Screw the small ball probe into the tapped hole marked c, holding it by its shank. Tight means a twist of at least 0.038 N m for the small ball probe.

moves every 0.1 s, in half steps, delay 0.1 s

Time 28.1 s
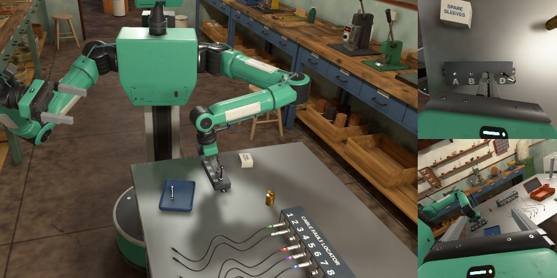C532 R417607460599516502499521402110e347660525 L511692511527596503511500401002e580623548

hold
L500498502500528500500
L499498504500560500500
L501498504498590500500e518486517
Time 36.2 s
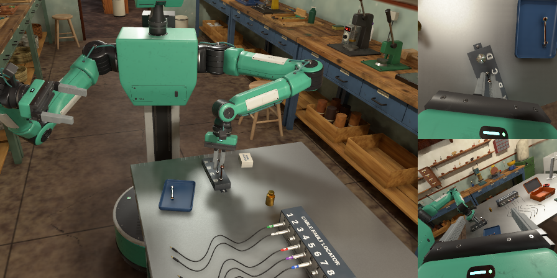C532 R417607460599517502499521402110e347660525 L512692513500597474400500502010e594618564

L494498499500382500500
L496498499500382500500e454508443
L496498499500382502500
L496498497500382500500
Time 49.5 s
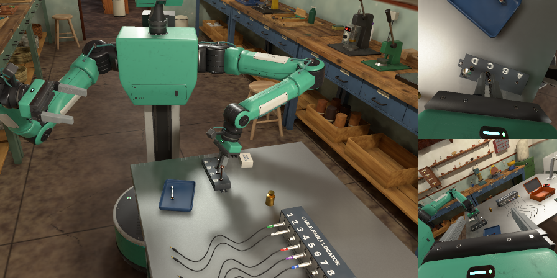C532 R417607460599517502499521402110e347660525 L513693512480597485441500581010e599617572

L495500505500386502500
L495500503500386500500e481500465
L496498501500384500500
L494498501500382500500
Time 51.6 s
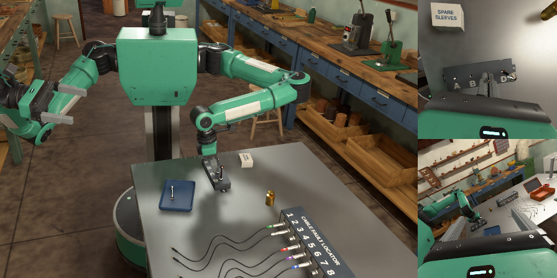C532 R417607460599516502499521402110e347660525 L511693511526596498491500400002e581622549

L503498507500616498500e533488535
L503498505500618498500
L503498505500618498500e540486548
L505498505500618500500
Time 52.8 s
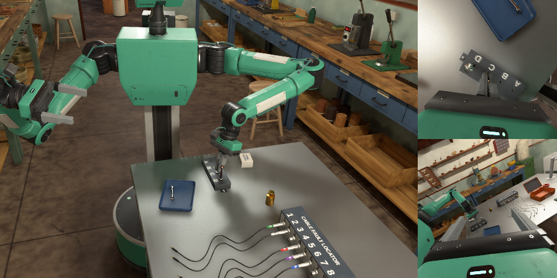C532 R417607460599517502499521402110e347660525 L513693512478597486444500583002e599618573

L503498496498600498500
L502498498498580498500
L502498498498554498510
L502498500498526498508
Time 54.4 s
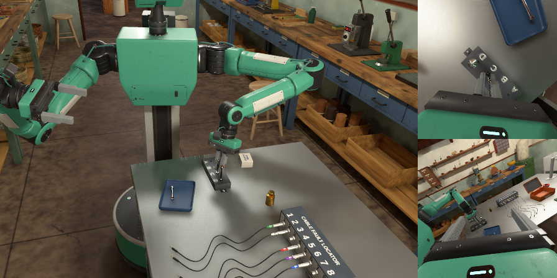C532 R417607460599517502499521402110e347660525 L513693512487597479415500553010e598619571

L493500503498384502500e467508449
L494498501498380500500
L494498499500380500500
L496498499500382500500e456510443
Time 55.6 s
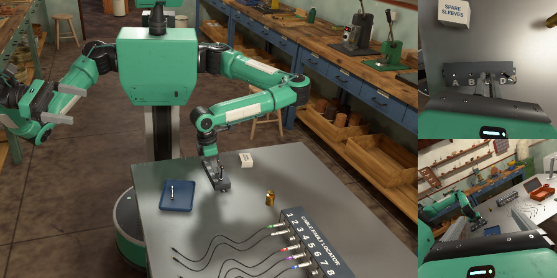C532 R417607460599516502499521402110e347660525 L511693511526597503511500401010e581625548

hold
hold
L500500502
hold
hold
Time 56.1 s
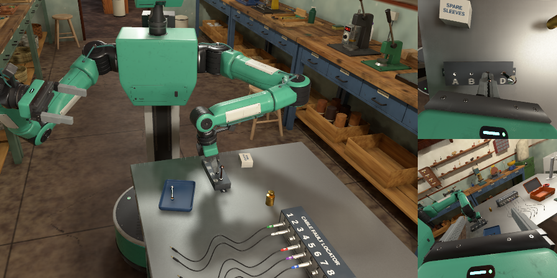C532 R417607460599516502499521402110e347660525 L511693511526597503511500401002e581625548

L502500502498528500500e504490503
L501500504498560500500
L501500504500590498500
L503500507500608498500e525488524
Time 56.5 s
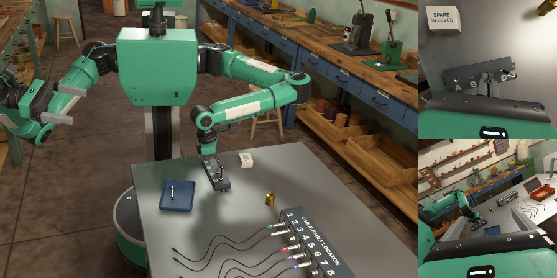C532 R417607460599516502499521402110e347661525 L511693512526597496483500401002e581623549

L503500505500618500500
L505500505500620498500
L505500505500618498500e538492548
L506500503500618498500
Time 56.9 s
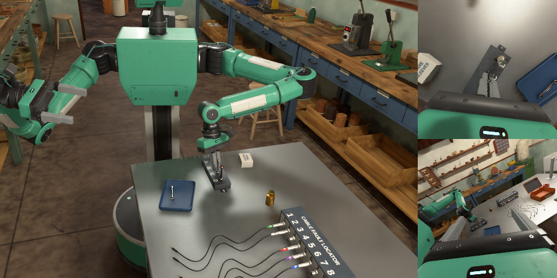C532 R417607460599516502499521402110e347660525 L511693512514597478415500447002e588622556

L506500503500618498500e539490554
L506500501500618498500
L506500501500614498500e526492542
L504500499500610498500
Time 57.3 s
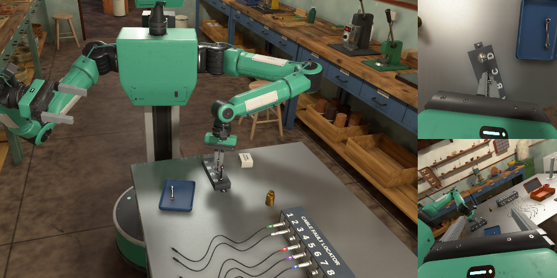C532 R417607460599517502499521402110e347660525 L513693512490597477408500539002e597619570

L504500499500608498500
L505500497498608498500e503496507
L503498496498608498500
L503498496498610498500
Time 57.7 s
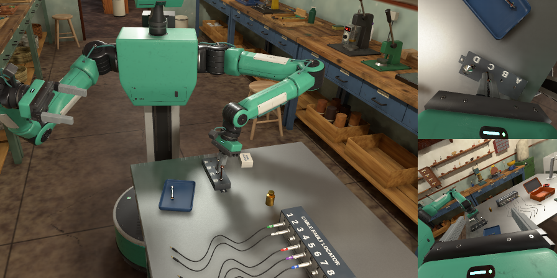C532 R417607460599517502499521402110e347661525 L513693512476597490462500592002e599619572

L501498496498602498500e484500471
L500498498498580498500
L500498498498552498510
L500498500500524500508
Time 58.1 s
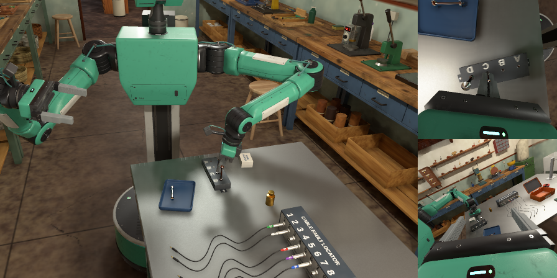C532 R417607460599516502499521402110e347660525 L513693511475597505516500599002e597618569

hold
hold
L500498502498484500500
L499498504498458500500
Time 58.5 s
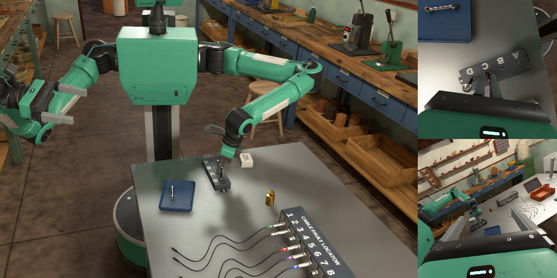C532 R417607460599517502499521402110e347660525 L513693511475597505518500598010e596619568

L499500506500428500500e508496515
L499500506500406500500
L499498506500394500500
L497496506500388502500
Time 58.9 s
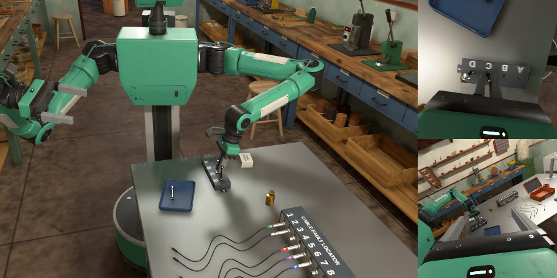C532 R417607460599517502499521402110e347660525 L513693512476597492467500594010e598618571

L497498504500388502500e497498493
L495500503500388500500
L493498503500386500500
L493498503498384500500e472506454
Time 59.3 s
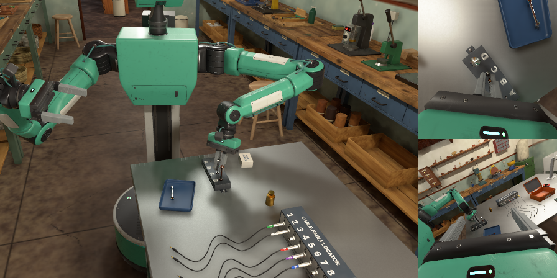C532 R417607460599517502499521402110e347660525 L513693512492597476405500532010e597619569

L495498503498382502500
L496500501500382502500e462506444
L496500501500382502500
L494498499500382500500e452506441
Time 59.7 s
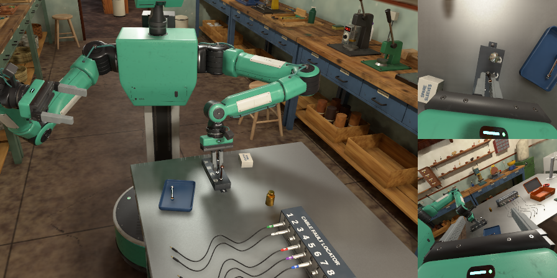C532 R417607460599517502499521402110e347660525 L512693512510597476408500461010e592620561

L496498499500382500500
L496498497500382500500
L498500498500388500500e467514465
L498498498500404500500
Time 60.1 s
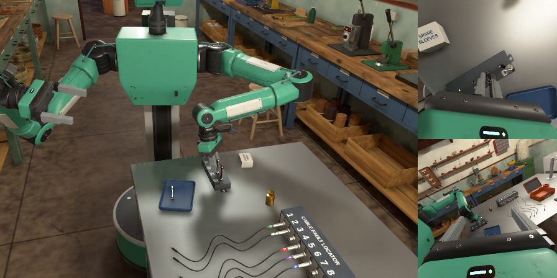C532 R417607460599516502499521402110e347660525 L511693512525597492469500405010e584622551

L500498500500430500490
L500498502500462500500
hold
hold
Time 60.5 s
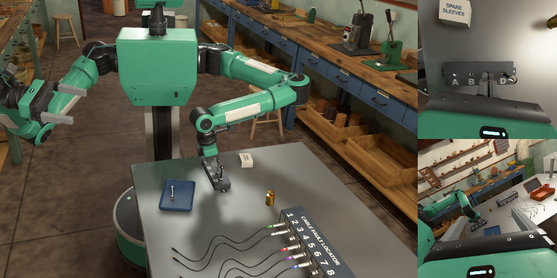C532 R417607460599517502499521402110e347661525 L511693511527596504511501401002e580624548

hold
hold
R507504505498498502500 L500498502498528500500
R517510510498496502494 L501498504498560500500
R528516516495492503500 L501498504498590500500e518486515
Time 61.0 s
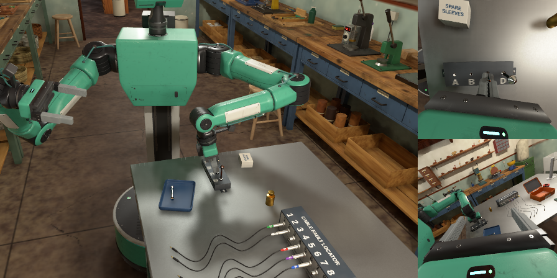C532 R417607460599517503499520402110e347661525 L511693511527596502504501400001e580624548

R538522520495488507486 L503498507500608500500
R551532523493484509500 L503498505500616500500
R565542527490482511477 L505498505500620500500e536486544
R574548531490480513500 L506498503498618498500
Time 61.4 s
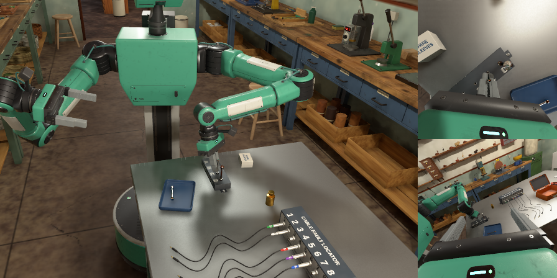C532 R425612464597521510506517402097e351662524 L511693512520597484436501423002e586622553

R578552535490476513491 L506498503498618498500
R581556538488476514500 L506498501500620500500e538494556
R582558536488476514491 L506498501500620498500
R576556535488476512500 L506498501500614498500
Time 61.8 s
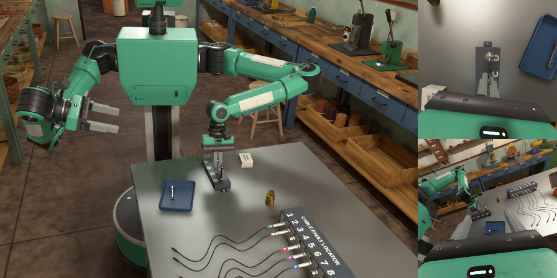C532 R441623470592531523521510403078e358664523 L512693513501597474400500498002e594619565

R572554533488478512491 L504498499500608498500e520492531
R570552532488478512500 L504498499500608498500
R568550532490478513491e554504490 L504498499498608498500
R570554530490478513500 L503498496498608498500
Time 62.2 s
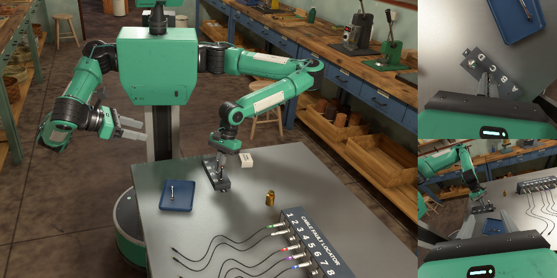C532 R457635477584542535536504407060e367665521 L513693512482597482429500571002e599618572

R572554533488478512500 L503498496498610498500e490498482
R572556533488478512492 L501498496498602498500
R572558533488478512500 L501498496498582498500
R572558534488478512492 L500498498498552498510
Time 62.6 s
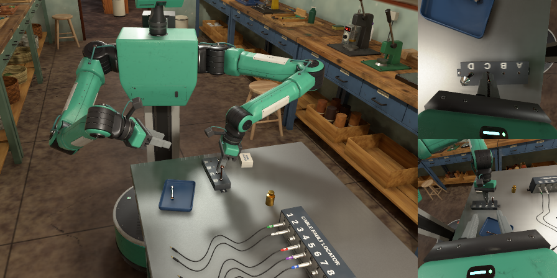C532 R472647484574552544551501414043e379666519 L513693512474597500499499600002e597618570

R570558534490480513500 L500498500498524498509
R566556536492484511495
R560552535493486507500
R553550536493490505496 L496498501501490504500
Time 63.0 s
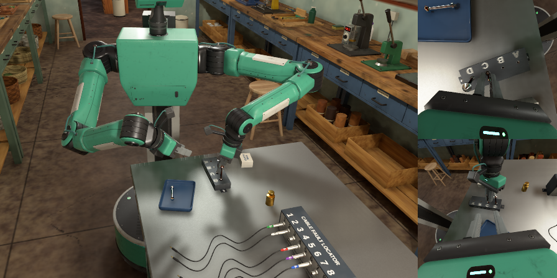C532 R487659491562561550563500422030e390666519 L514693511475597506523500597011e596619568

R548548535495494503500 L497498504502476512500
R543548536497496504500 L497496504501460522500
R541546538 L497496504500448530500e531514555
R537542536498500500496e525528522 L497496504497440534500
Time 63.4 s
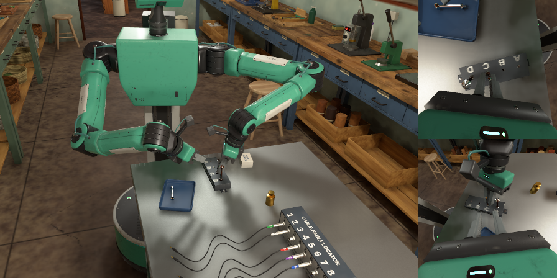C532 R498670498557564552567500426026e397669521 L513693511467594502507500600011e599620572

R532538533 L497496504495438534500
R528532530 L495496503489438533500
R521526523 L496496501485438532500
R516518516 L496496501484442528500
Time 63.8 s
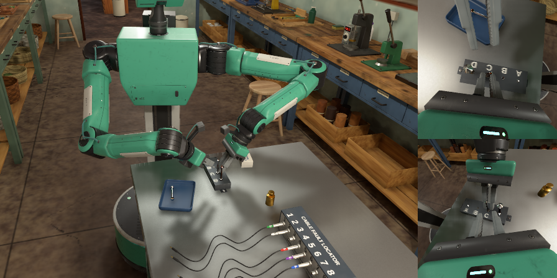C532 R506678505557565551567500426022e401674525 L513693511449584480464500593011e605623586

R510512512 L496496501487452522500
R505508509 L494494501490468517500
hold
L498498502498496502500
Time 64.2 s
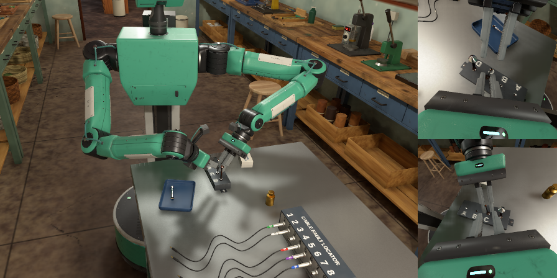C532 R509682507557565551567500426022e402676526 L512692511448571453433500574011e608627597

hold
hold
L498498502
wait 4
R497496504 L496498501
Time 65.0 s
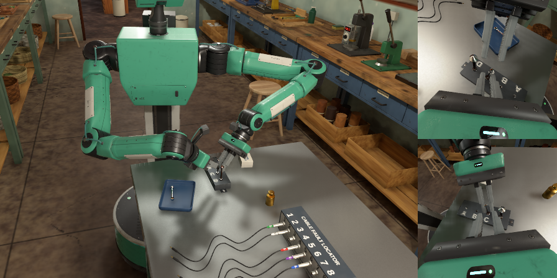C532 R508682507557565551567500426022e402676526 L513692511448571453433500574011e608627597

hold
L496498501
hold
hold
R499500504500500500497
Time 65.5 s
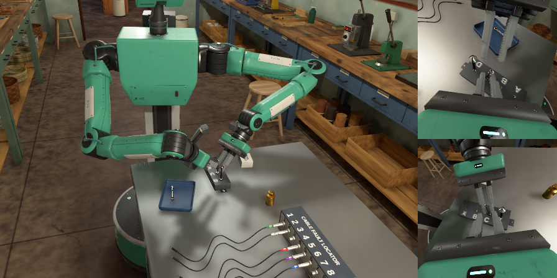C532 R508681508557565551567500426022e402676526 L512692511448571453433500574011e608627596

R503502508500500500493 L495498503
R508508511
R512510514502500500497
R514512516 L496498501
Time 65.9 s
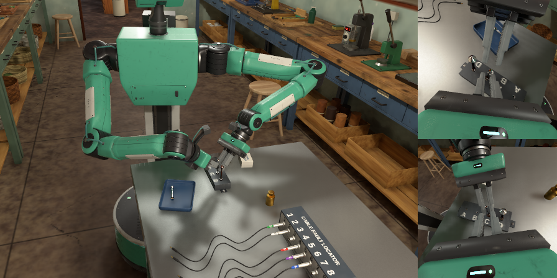C532 R510683509557565551567500426012e402676526 L512692511448571453433500574011e608627596

R514512516
R510510514
R505506509
R501502506
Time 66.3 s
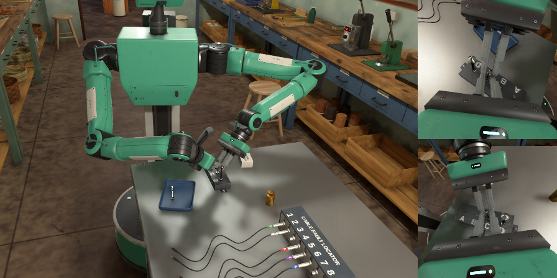C532 R513685512557564552567501426012e404678528 L512692511448571453433500574011e608627596

R499500504500500498488 L498498502500500500489
hold
hold
hold
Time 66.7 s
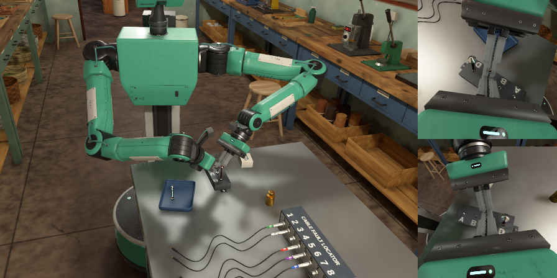C532 R513686512557564552567500426002e404678528 L512692511448571453433500574002e608627596

R498498502500502502500 L498498502500502500500
R498496502500510500500 L498498502500512500500
R496496501500522500500 L498498502500524500500
R498496502500536500500 L500498502498534498500
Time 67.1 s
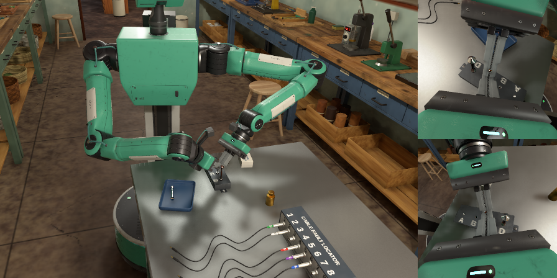C532 R513686512561564547561500421002e402680529 L512692511444571458440500580002e608626596

R496498501500544500500 L500498502498542498500
R498498502500546500500e468536524 L500498502498546498500
R498498502500548500500 L498498502498548498500e490504468
R498498502500548500500 L498498502500548500500
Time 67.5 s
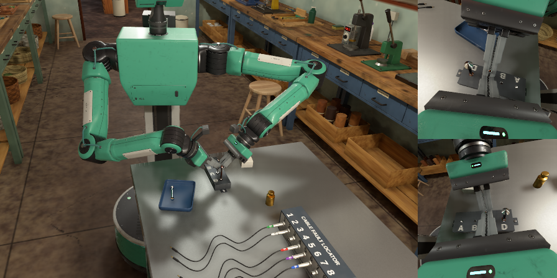C532 R513686512571564528536500407002e396685532 L512692511434571475464500593002e607626593

R498498502500548500500 L498498502498548500500
R498498502500546498500 L498498500498548500500
R497498504500546498500e500532526 L498498500500546498500
R497498504500540500500 L498498500500540498500e482504455
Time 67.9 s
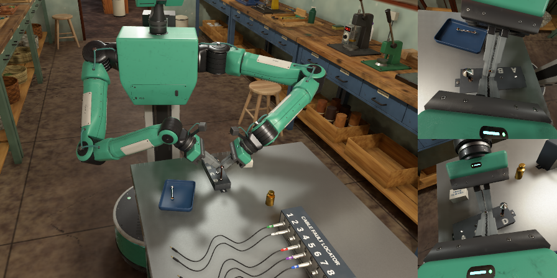C532 R513685512577564501502500400002e392691537 L512692512429570500499500600002e605628586

R497498504500530500500 L498498500498530500500
R497498504500516500500 L498498500498516500500
hold
hold
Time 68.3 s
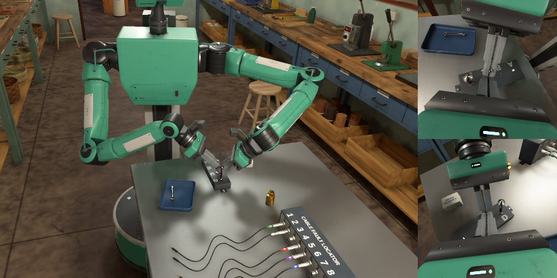C532 R513685511576564487482500402002e393695541 L512692512430570512517500599002e602629579

R497498504500498500510 L498498500500500498510
hold
hold
hold
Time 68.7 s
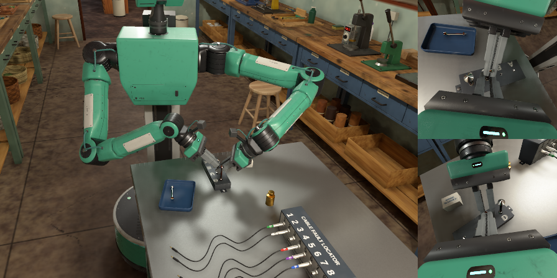C532 R513685511576564487483500402002e393695541 L512692511431571513517499598012e602629578

hold
R498498502
hold
R496494501 L502494502
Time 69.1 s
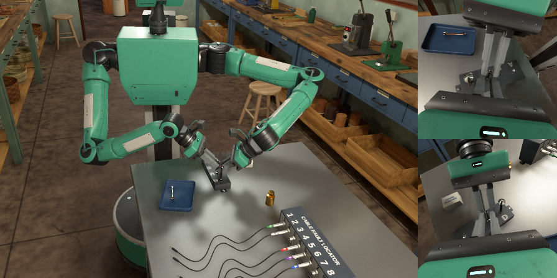C532 R513686512576564487483500401012e393695541 L512692511431571512517500599012e602629579

R489490505 L506490501498500500503
R481484505 L512482500
R475478507500500500509 L518474499500500500506
R469466506 L527462496
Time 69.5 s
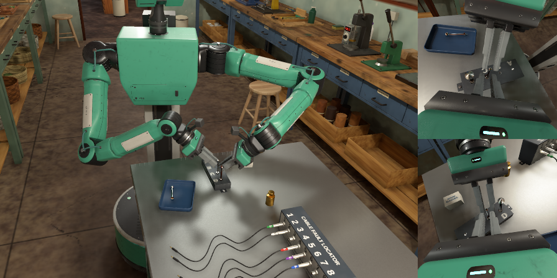C532 R511683512576564487483500401012e392695541 L514689511431571512517500599021e602628580

R462454509500500500519 L533452497500500500514
R458444510 L535440497
R456440510500500500511 L535434495500500500511
R458440508e489484480 L533438497e505478511
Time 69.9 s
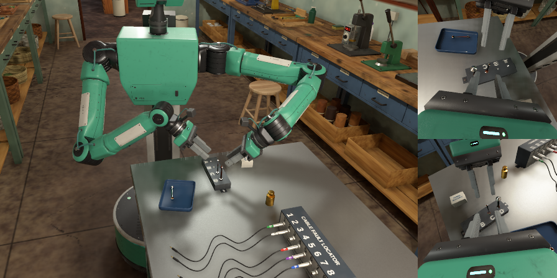C532 R503674513576564487483500401044e388693538 L521679510430571512517500599045e604626583

R465446507500500500504 L529444496500500500504
R475460507 L520458499
R483474504 L514472500
R490488503
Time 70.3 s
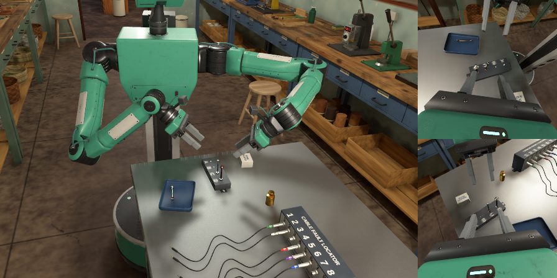C532 R497664514576564487483500401049e385689535 L527669509430571512517500599050e605622586

L500494500
R498498502
hold
hold
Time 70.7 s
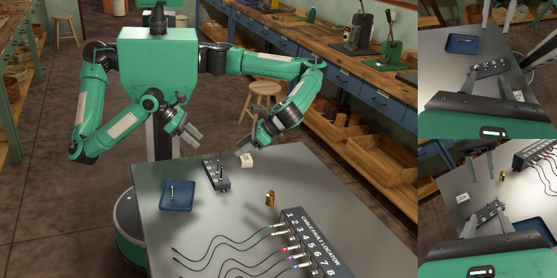C532 R496664514575564487483500401049e385689534 L527668509430571512517500599050e605622587

hold
hold
hold
hold
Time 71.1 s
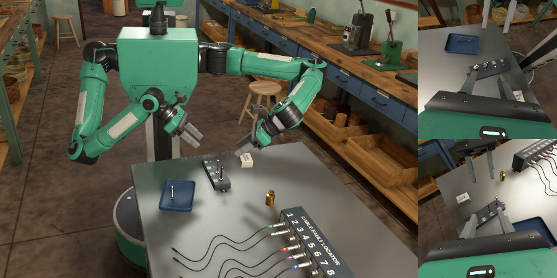C532 R496664514575564487483500401049e385689534 L527668509430571512517500599050e605622587

hold
hold
hold
hold
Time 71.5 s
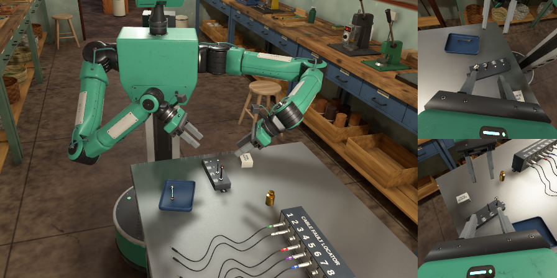C532 R496664514575564487483500401049e385689534 L527668509430571512517500599050e605622587

done
